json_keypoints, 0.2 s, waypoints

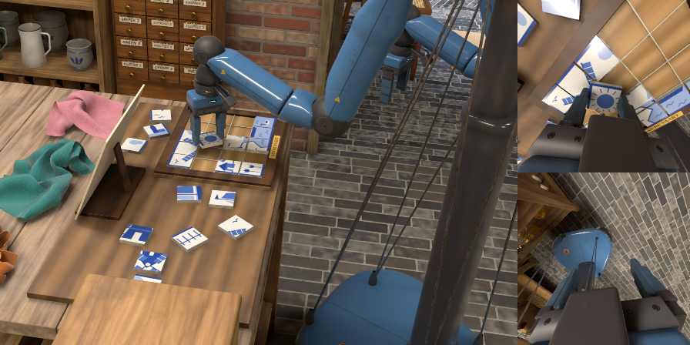R 220 -230 62, 0 0 -100, 0 -100 0, 94. L 471 298 67, -1 0 -100, -48 -88 0, 54. Base. Camera -465 1496 983, 45 -70 -56, -82 -57 5
{"right": {"points": [219.8, -230.3, 181.5, 219.8, -173.4, 61.5, 220.0, -287.4, 61.6]}, "left": {"points": [471.9, 298.2, 186.6, 453.7, 265.9, 66.7, 488.9, 330.7, 66.6]}, "base": [0.0, 0.0, 0.000]}

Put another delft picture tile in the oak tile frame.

{"right": {"points": [219.7, -230.4, 181.5, 219.7, -173.4, 61.5, 219.8, -287.4, 61.5]}, "left": {"points": [517.4, 253.8, 186.5, 496.0, 230.6, 66.4, 538.7, 278.0, 66.6]}, "base": [0.1, -0.2, 0.000]}
